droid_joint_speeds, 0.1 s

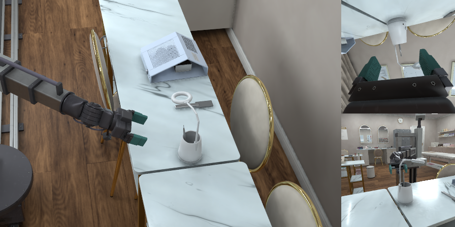R joints 42 100 100 51 -38 123, 665 -430 129, 91 -17 -39, 18 98 0, 94. Torso joints 490. Camera 441 -1670 1429, 18 70 -69, 98 -20 5

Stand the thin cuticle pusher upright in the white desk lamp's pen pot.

done
